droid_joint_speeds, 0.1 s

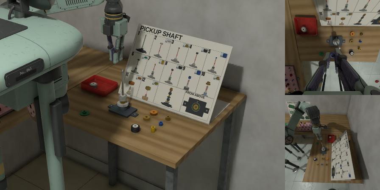R joints -68 116 62 115 54 101 -57, 589 6 231, 1 0 -100, 1 -100 0, 12. Torso joints 572. Base. Camera -683 -969 953, 73 49 -48, 56 -83 1

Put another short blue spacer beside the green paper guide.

[-0.53, -0.34, -0.05, 0.40, 0.17, 0.02, 0.23, 1.00, 0.000, 0.000, 0.000, 0.00]
